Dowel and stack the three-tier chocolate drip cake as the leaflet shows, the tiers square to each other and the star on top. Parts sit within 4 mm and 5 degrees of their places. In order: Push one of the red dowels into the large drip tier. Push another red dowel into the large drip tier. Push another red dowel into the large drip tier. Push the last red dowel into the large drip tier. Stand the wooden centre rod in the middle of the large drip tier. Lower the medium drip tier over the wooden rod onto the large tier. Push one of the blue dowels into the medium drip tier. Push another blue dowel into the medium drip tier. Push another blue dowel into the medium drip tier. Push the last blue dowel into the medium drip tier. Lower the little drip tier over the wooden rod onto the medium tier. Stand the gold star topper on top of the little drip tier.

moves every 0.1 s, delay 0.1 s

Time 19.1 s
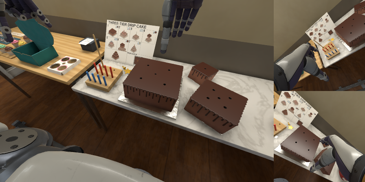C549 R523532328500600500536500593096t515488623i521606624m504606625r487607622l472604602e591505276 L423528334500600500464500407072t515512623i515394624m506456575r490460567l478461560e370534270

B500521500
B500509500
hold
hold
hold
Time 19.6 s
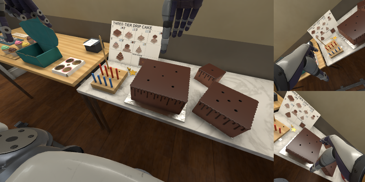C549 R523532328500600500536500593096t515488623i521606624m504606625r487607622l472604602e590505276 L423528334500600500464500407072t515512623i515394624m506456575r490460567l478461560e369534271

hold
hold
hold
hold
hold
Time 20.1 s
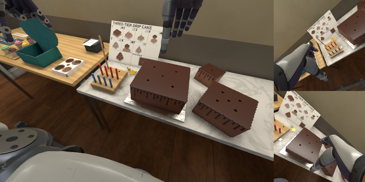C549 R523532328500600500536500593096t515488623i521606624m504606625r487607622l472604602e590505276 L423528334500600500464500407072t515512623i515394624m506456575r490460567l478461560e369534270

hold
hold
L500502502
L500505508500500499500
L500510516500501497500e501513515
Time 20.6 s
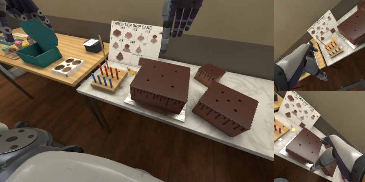C549 R523532328500600500536500593096t515488623i521606624m504606625r487607622l472604602e590505276 L423529336501600500464500407072t515512623i515394624m506456575r490460567l478461560e369535271

L501516524499501496500e502520523
L505522532499502496500e504523528
L510526537499503496500e507526533
L517530541499504496500e512529538
L525533543499504497500e517530542
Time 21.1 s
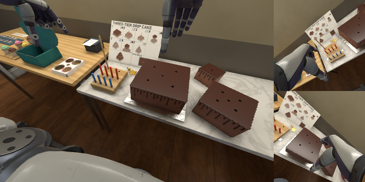C549 R523532328500600500536500593096t515488623i521606624m504606625r487607622l472604602e590505276 L427541353508600498460501408072t515512623i515394624m506456575r490460567l478461560e372548288

Re501498500 L534534544499505499500e522527544
L541533542500507501500e527522545
L546530537501507502500e530519542
L550527532502507503500e532516539
L549523526502507503500e531511533
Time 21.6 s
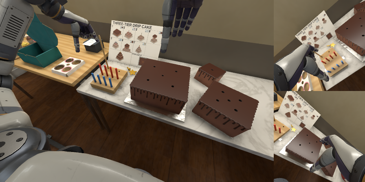C549 R523532328500600500536500593096t515488623i521606624m504606625r487607622l472604602e590504275 L450558374507600496449500414072t515512623i515394624m506456575r490460567l478461560e387560311

L545519520503507504500
L539514514503506504500
L531509510503504503500
L520505506502503502500
L509503502
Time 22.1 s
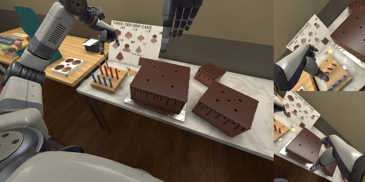C549 R523532328500600500536500593096t515488623i521606624m504606625r487607622l472604602e590504276 L468565382500600500441500419072t515512623i515394624m506456575r490460567l478461560e400564323

hold
hold
hold
hold
R512501496e511494489 L500512500t500489502i500511502e494502495
R525502492e523493481 L500526500e490506491
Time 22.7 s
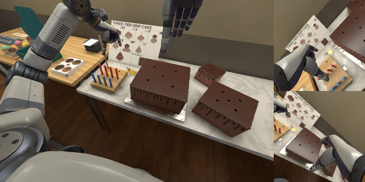C549 R524532328500600500536500593096t515488623i521606624m504606625r487607622l472604602e592504274 L469565382500600500440500420071t515512623i515395624m506456575r490460567l478461560e400564322

R538503488e533501478 L501538500t500486501i500513501
R546504485 L501546500t500490500i500511500
R550505484 L501548501t500491499i500510499
R550505484 L500545500t500491499i500510499
R549505484 L500536500t500490500i500512500
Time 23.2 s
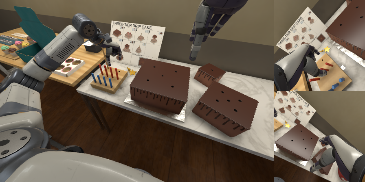C549 R546534321500600500536500593096t515488623i521606624m504606625r487607622l472604602e612509260 L469588382500600500440500420041t515492625i515416625m506456575r490460567l478461560e394572316

R550504484 L500527500t500489500i500512500
R550504484 L500514500t500490500i500512500
R550505484 Lt500491500i500505500
R550505484 L500500500t500491500i500504500
R549504483e522519460 Lt500499500i500503500r500500499
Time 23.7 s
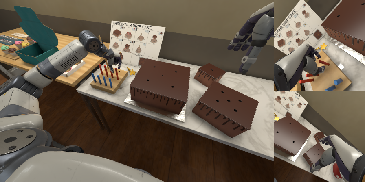C549 R573537312500600500536500593096t515488623i521606624m504606625r487607622l472604602e629520242 L469598382500600500440500420019t515477624i516431625m506456574r490460567l478461560e393574314

R549505483e519519460 Lt501490497i502515496m500500498r500500498l501500498
R550504484e516521462 Lt500496499i500504499m500500499r500500499l501500499
R549504485e513521464 Lt501486497i501510497m500500498r500500498l500500498
R546504485e509519467 Lt500502501i499496502m500500501r500500501l500500501
R536504488e506515474 Lt500494499i500506499m500500499r500500499l500500499
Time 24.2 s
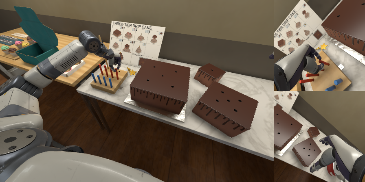C549 R600539303500600500536500593096t515488623i521606624m504606625r487607622l472604602e638531221 L469598382500600500440500420002t516466622i517442623m506456573r490460565l479461558e393574314

R526503491e503510482 Lt499507502i498492502m500500502r500500501l500500501
R514501496 Lt499505501i499493501m500500501
Lt499506501
Lt500502500
hold
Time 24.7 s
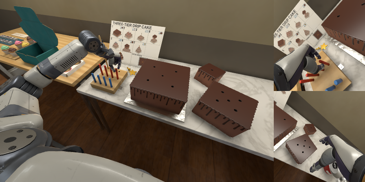C549 R610540300500600500536500593096t515488623i521606624m504606625r487607622l472604602e639534216 L469598382500600500440500420012t515472624i515434625m506456574r490460566l478461559e393574314

hold
hold
hold
hold
hold
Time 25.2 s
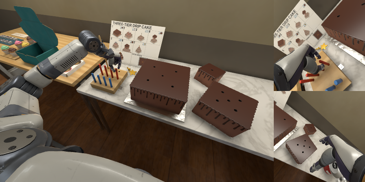C549 R610540300500600500536500593096t515488623i521606624m504606625r487607622l472604602e639534216 L469597382500600500440500420012t515472624i515434625m506456574r490460566l478461559e393574314

hold
hold
hold
hold
hold
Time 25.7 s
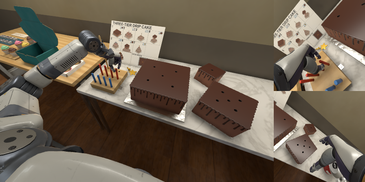C549 R610540300500600500536500593096t515488623i521606624m504606625r487607622l472604602e639534216 L469597382500600500440500420012t515472624i515434625m506456574r490460566l478461559e393574314

hold
hold
hold
L499500500t500496500i500504500
L499500501
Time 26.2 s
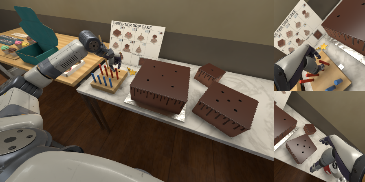C549 R610540300500600500536500593096t515488623i521606624m504606625r487607622l472604602e639534216 L469598382500600500440500420012t515472624i515434625m506456574r490460566l478461559e393574314

L499500501t500496500i500504500
Lt500497500i500504500
Lt500497500i500504500
Lt500497500i501504500
Lt500497500i501504500
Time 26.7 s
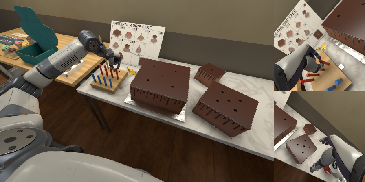C549 R610540300500600500536500593096t515488623i521606624m504606625r487607622l472604602e639534216 L469597383500600500440500420003t515466624i516440625m506456574r490460566l478461559e393574314

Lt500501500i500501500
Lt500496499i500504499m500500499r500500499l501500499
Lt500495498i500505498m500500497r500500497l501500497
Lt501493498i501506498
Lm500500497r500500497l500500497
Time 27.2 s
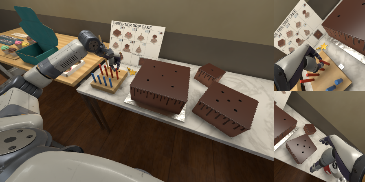C549 R610540300500600500536500593096t515488623i521606624m504606625r487607622l472604602e639534216 L469597383500600500440500420001t515466624i516442625m506456572r490460564l479461557e393574314

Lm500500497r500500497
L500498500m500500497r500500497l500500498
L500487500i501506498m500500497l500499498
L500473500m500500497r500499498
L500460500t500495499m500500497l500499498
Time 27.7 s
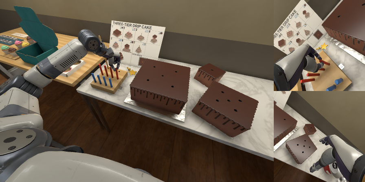C549 R610540300500600500536500593096t515488623i521606624m504606625r487607622l472604602e639534216 L469594383500600500441500420000t516462623i517446624m506456568r490460560l479460554e394572315

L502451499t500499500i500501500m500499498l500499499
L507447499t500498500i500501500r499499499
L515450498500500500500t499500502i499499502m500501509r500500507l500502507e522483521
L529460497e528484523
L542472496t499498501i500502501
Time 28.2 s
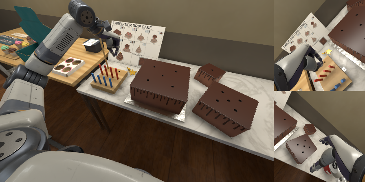C549 R610540300500600500536500593096t515488623i521606624m504606625r487607622l472604602e639534216 L474568382500600500441500420000t515461624i516446625m507457570r490460562l478461557e404565325

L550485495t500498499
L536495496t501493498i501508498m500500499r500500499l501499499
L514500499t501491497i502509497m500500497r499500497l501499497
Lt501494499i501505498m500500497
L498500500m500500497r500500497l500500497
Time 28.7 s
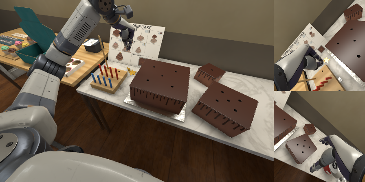C549 R610540300500600500536500593096t515488623i521606624m504606625r487607622l472604602e638534216 L490563380500600500441500420000t515459624i517449626m506457572r490459563l479461558e415563332

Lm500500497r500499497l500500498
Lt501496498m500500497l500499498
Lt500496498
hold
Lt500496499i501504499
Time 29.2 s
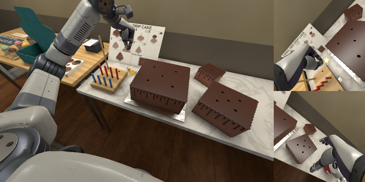C549 R610540300500600500536500593096t515488623i521606624m504606625r487607622l472604602e638534216 L490563380500600500440500420000t515459624i517448626m506457568r490459560l478460555e415563332

hold
L500501500
L493508501t500500499i500501499m500500501r500501501l501501501
L484516502t500508500i499492500m500500504r500500502l501501503
L475526502t500514500i498484501m500500506r500500502l500501504
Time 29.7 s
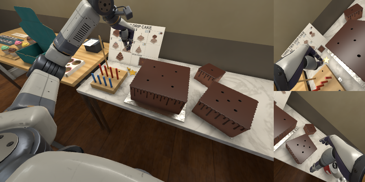C549 R610540300500600500536500593096t515488623i521606624m504606625r487607622l472604602e638534216 L488565381500600500441500420000t515460624i517447626m506457569r490459561l479460555e412565330

L469533503i498487500r500500502l500501504
L466537503r500500502l500500502
L467537503r500500502
L475540503r500500502
L485541502
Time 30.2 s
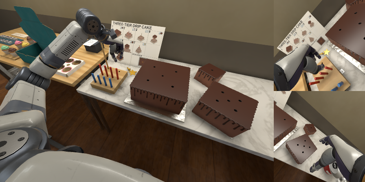C549 R610540300500600500536500593096t515488623i521606624m504606625r487607622l472604602e639534216 L471583382500600500441500420013t515473624i515433626m507457574r490459564l478461559e396571317

L494535501r500501501
L499527500r500501501
L500516500t500499500
hold
hold
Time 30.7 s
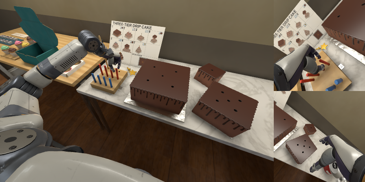C549 R610540300500600500536500593096t515488623i521606624m504606625r487607622l472604602e639534216 L469598382500600500440500420013t515473624i515433626m507457574r490460566l479461559e393574314

hold
Lt500496500i500504500
hold
Lt500496500i500505500
Lt500496500i501505500
Li501505500
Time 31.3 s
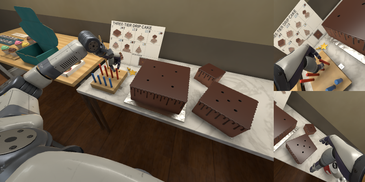C549 R610540300500600500536500593096t515488623i521606624m504606625r487607622l472604602e639534216 L469598382500600500441500420006t515468624i515438626m507457574r490460566l479461559e393574314

Lt500496500i501505500
Lt500496500i500505500
Lt500498499i500503499
Lt501494498i501507497m500500497r500499498l500500498
Li501507497r500500497l501500497
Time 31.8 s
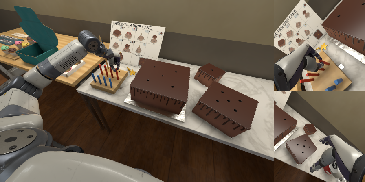C549 R610540300500600500536500593096t515488623i521606624m504606625r487607622l472604602e639534216 L469598383500600500441500420002t515466624i516442626m507457574r490460566l479461559e393574314

L500494500t501492498i501508498m500500497r500500497
L500482500m500500497r500500497l501499498
L501468500m500500497r500500497l500500498
L501455500m500500497r500500497l500500498
L503449500
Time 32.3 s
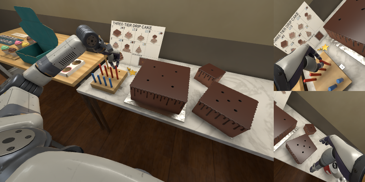C549 R610540300500600500536500593096t515488623i521606624m504606625r487607622l472604602e639534216 L469588382500600500441500420001t515465624i516443626m507456569r490460561l479460555e395571317

L509448499m500500497r500499498l500499498e518482519
L521453498
L535464496
L545477495m500499498r499499499l500499499
L551490495
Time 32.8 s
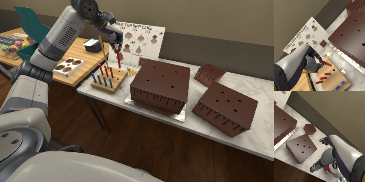C549 R610540300500600500536500593096t515488623i521606624m504606625r487607622l472604602e639534216 L480564381500600500440500420001t515465624i516443626m507456566r490459559l479459553e410564329

L554498495
L554502494
L554503494
L554503494
L554503494
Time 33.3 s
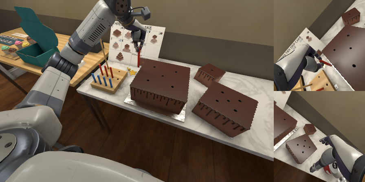C549 R610540300500600500536500593096t515488623i521606624m504606625r487607622l472604602e639534216 L509564378500600500440500420001t515465624i516443626m507455564r490458558l478459552e433563338

L554503494e542492507
L554503494
L553502495
L553503494
L553503494
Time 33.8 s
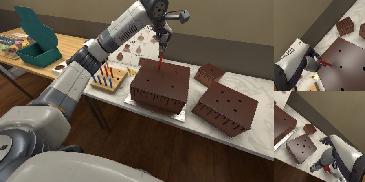C549 R610540300500600500536500593096t515488623i521606624m504606625r487607622l472604602e639534216 L539565375500600500441500420001t515465624i516443626m507455564r490458558l478459552e457559340

L547502495
L536501496
L523501497
L510501499
hold
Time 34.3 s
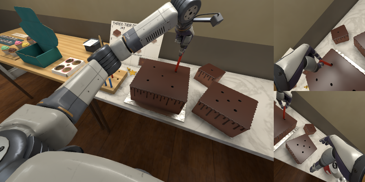C549 R610540300500600500536500593096t515488623i521606624m504606625r487607622l472604602e638534216 L558566373500600500440500420001t515465624i516443626m507455564r490458558l478459552e472556337

hold
hold
L500500501
L499500502
L499501501
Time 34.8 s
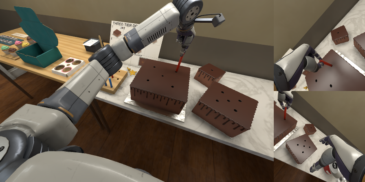C549 R610540300500600500536500593096t515488623i521606624m504606625r487607622l472604602e639534216 L558566374500600500441500420001t515465624i516443626m507455564r490458558l478459552e472556337

L500502501
L500504500
L500506500
hold
L500502500
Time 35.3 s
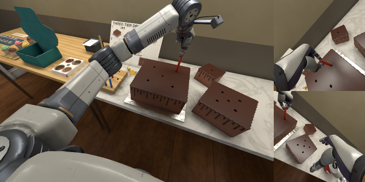C549 R610540300500600500536500593096t515488623i521606624m504606625r487607622l472604602e639534216 L558568374500600500441500420001t515465624i516443626m507455564r490458558l478459552e471557337

hold
hold
L499508498502500499500
L498517497503500498500
L498528498
L499536499e490518500
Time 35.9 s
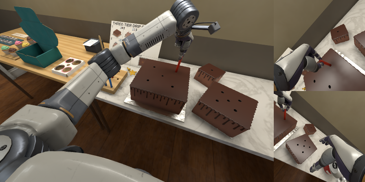C549 R610540300500600500536500593096t515488623i521606624m504606625r487607622l472604602e639534216 L558573373502600503441503420001t515465624i516443626m507455564r490458558l478459552e468563338

L500538500
L500534500
L500526500
L500515500
L500507500
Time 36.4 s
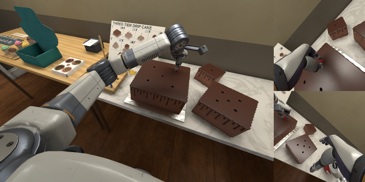C549 R610540300500600500536500593096t515488623i521606624m504606625r487607622l472604602e639534216 L558590373502600503441503420001t515465624i516443626m507455564r490458558l478459552e465571337

L500502500
hold
hold
Lt500496499i501504499
Lt500501500i500501500
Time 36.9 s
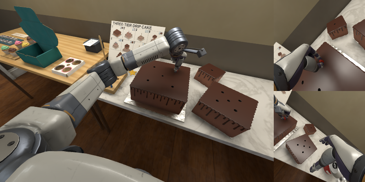C549 R610540300500600500536500593096t515488623i521606624m504606625r487607622l472604602e639534216 L558591373502600503441503420001t515465624i516443626m507455564r490458558l478459552e465571337

Lt500502500i500498500
Lt500504500i499496500
Lt500507500i499491499m500500502r500500502l500500502
Lt500505500m500501505r500501505l500501504
Lt500502500i500496500m500500504
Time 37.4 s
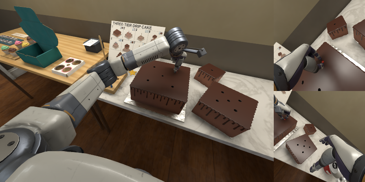C549 R610540300500600500536500593096t515488623i521606624m504606625r487607622l472604602e639534216 L558591373502600503441503420011t515471624i515436626m507455566r490459559l478459553e465571337

Li500499500m499499504r500501505l501502503
L498494500m499499503l501501503
L493484501l501501503
L481482503m500500502r500500501
L465489505m500500502
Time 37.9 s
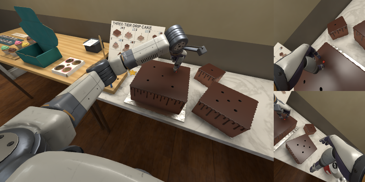C549 R610540300500600500536500593096t515488623i521606624m504606625r487607622l472604602e638534216 L555587373502600503441503420013t515472624i515433625m506455571r490460565l479461559e462570338

L452496507
L448499508499500501500
L448500508m500501501
L449500507e455500496
L449500507m500501501
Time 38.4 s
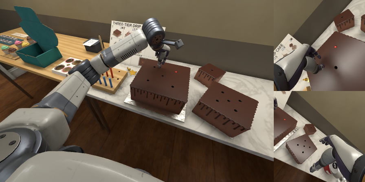C549 R610540300500600500536500593096t515488623i521606624m504606625r487607622l472604602e639534216 L530585377501600502441503420012t515472624i515434625m506456573r490460566l479461559e438572337

L448499507499500500500m500500501
L448501507
L448500508499500501500
L449500508
L449500508
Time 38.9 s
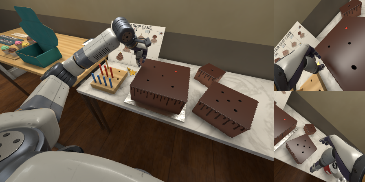C549 R610540300500600500536500593096t515488623i521606624m504606625r487607622l472604602e639534216 L501585381501600501441502420012t515472624i515434625m506456574r490460566l479461559e415572330

L449500507
L449500507499500500500
L448500508
L448501508e467489477
L454508506499500501500
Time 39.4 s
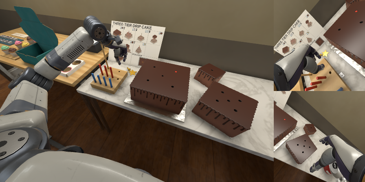C549 R610540300500600500536500593096t515488623i521606624m504606625r487607622l472604602e639534216 L473585385501600500440501420012t515472624i515434625m506456574r490460566l479461559e396569318

L465521505
L478529504
L491529502
L498520500
L501509499
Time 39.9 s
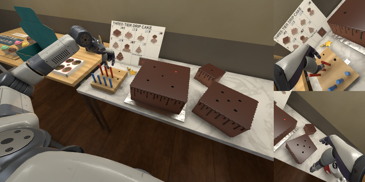C549 R610540300500600500536500593096t515488623i521606624m504606625r487607622l472604602e639534216 L460597386500600499440500420012t515472624i515434625m506456574r490460566l479461559e389569311

hold
hold
hold
Lt500495500i500505500
hold
Lt500495500i500505500
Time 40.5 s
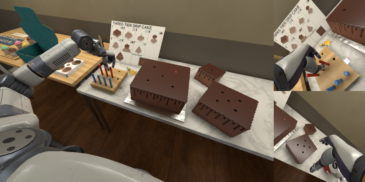C549 R610540300500600500536500593096t515488623i521606624m504606625r487607622l472604602e639534216 L460598386500600500440500420009t515470625i515436626m506456574r490460566l479461559e389569311

Lt500495500i501505500
Lt500496500i501505500
Lt500495500i501506500
Lt500497499i500503499
Lt501493497i501507497m500500498r500500498l500500498
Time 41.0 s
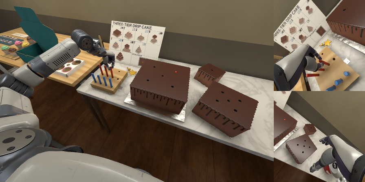C549 R610540300500600500536500593096t515488623i521606624m504606625r487607622l472604602e639534216 L460598386500600500440500420001t515465625i516441626m506456574r490460566l479461559e389569311

L500494500t501492497m500500497r500500497
L500481501t501491498i501508498m500500497l501500497
L500465501m500500497r500500497
L500453500m500500497r500500497l501499498
L504447499m500500497l501499498
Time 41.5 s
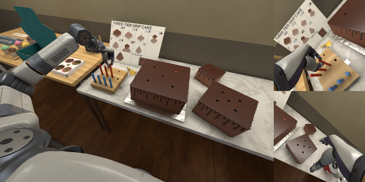C549 R610540300500600500536500593096t515488623i521606624m504606625r487607622l472604602e639534216 L460587386500600500441500420000t515464625i516442626m506456570r490460562l479461556e391567314

L512447499m500500497r500500497l500500498
L524455500m500500497r500499497l500500498
L538466500
L548481500m500500498l500499499e535492525
L554493499e535493522
